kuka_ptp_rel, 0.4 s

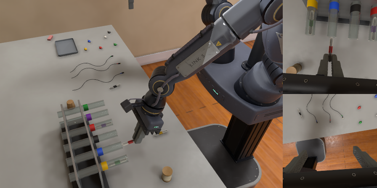R joints -2 11 -13 84 -17 82 -9, 431 -360 326, 0 0 -100, 0 -100 0, 110. L joints -7 40 -8 99 -38 26 36, 557 205 99, 33 3 -94, 8 -100 0, 8. Torso joints 532. Camera 686 644 696, -23 -71 -66, -95 30 1

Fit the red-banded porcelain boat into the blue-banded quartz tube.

L: PTP_REL {A1 1.76, A2 3.01, A3 1.36, A4 -5.61, A5 0.74, A6 0.93, A7 -2.01}
L: GRIP(5.2)
